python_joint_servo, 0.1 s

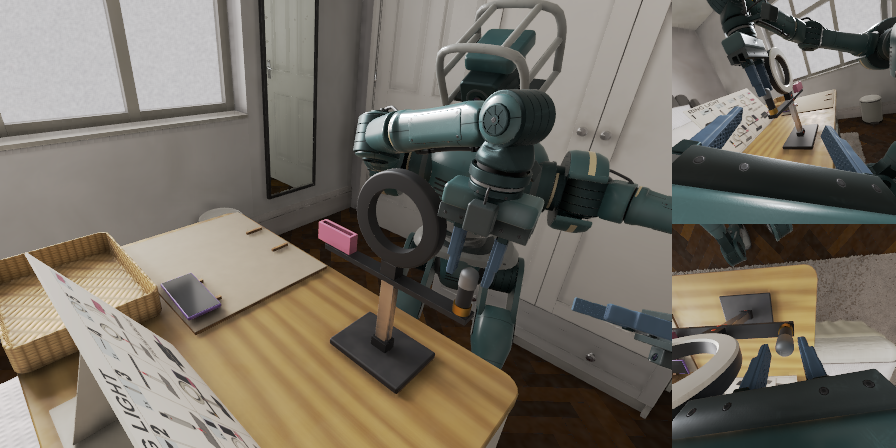R joints 114 -7 -88 43 -74 109 -116, 512 39 1046, -1 -4 -100, 20 98 -5, 38. L joints 95 70 -105 93 11 67 -136, 460 212 1004, 4 -100 9, -84 -8 -53, 110. Torso joints 260. Base. Camera 995 42 1334, -82 -35 -45, -42 91 4
right.servo_j([1.993, -0.130, -1.528, 0.744, -1.289, 1.906, -2.023])
right.gripper.move(0.038)
left.servo_j([1.660, 1.228, -1.839, 1.632, 0.200, 1.161, -2.379])
left.gripper.move(0.110)
torso.move(0.260)
base.move(0.000, 0.000, 0.000)

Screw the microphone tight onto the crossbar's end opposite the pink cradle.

right.servo_j([1.994, -0.131, -1.529, 0.743, -1.288, 1.906, -2.016])
right.gripper.move(0.018)
